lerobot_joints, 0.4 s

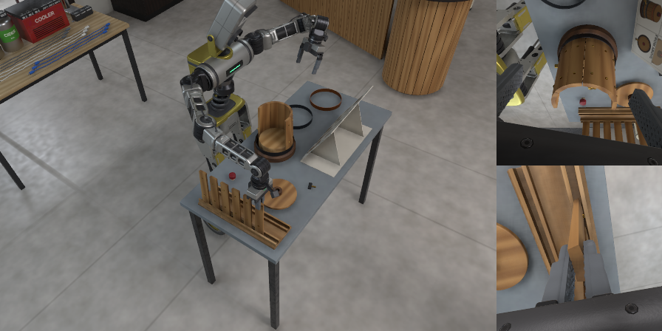R joints 93 39 -107 41 -82 83 -1, 580 -425 199, 0 -7 -100, 5 -100 7, 11. L joints 93 71 -64 112 -58 106 124, 336 263 382, -11 -33 -94, 95 -31 0, 110. Torso joints 476. Base. Camera 1235 -1187 1499, -46 51 -73, 77 63 -6
{"right_j1.pos": 93.5, "right_j2.pos": 39.0, "right_j3.pos": -106.5, "right_j4.pos": 40.9, "right_j5.pos": -81.6, "right_j6.pos": 82.8, "right_j7.pos": -1.3, "right_grip.pos": 10, "left_j1.pos": 93.4, "left_j2.pos": 70.8, "left_j3.pos": -63.7, "left_j4.pos": 112.5, "left_j5.pos": -58.2, "left_j6.pos": 106.3, "left_j7.pos": 123.9, "left_grip.pos": 100, "t1.pos": 475.9, "forward.pos": 0.0, "left.pos": 0.0, "turn_left.pos": 0.0}

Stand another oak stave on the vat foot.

{"right_j1.pos": 94.9, "right_j2.pos": 39.5, "right_j3.pos": -106.4, "right_j4.pos": 42.1, "right_j5.pos": -81.7, "right_j6.pos": 84.1, "right_j7.pos": -0.9, "right_grip.pos": 0, "left_j1.pos": 93.4, "left_j2.pos": 70.9, "left_j3.pos": -63.7, "left_j4.pos": 112.5, "left_j5.pos": -58.1, "left_j6.pos": 106.3, "left_j7.pos": 123.9, "left_grip.pos": 100, "t1.pos": 475.8, "forward.pos": -0.1, "left.pos": 0.0, "turn_left.pos": 0.0}
